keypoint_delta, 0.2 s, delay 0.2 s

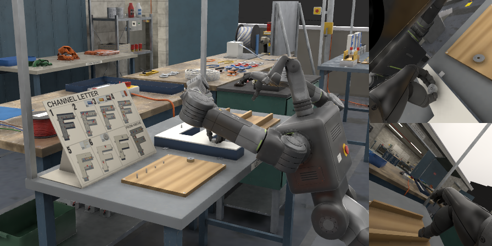R 298 406 2153, -42 77 49, -50 -64 58, 86, tips 15 -4 124, 21 98 125, 4 97 125, -13 98 122, -27 94 107. L 121 519 1731, 0 100 0, -74 0 68, 19, tips 15 -29 124, 24 -63 125, 6 -63 125, -10 -43 56, -22 -42 51. Base. Camera 566, 0 25 97, 100 -1 0

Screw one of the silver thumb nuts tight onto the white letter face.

R500500500502503498498498503t500501500i500500500m500499500r500500500l499503498 L500501501483500477516500522t500503500i500496500m500497500r500500500l500500500 B500500500
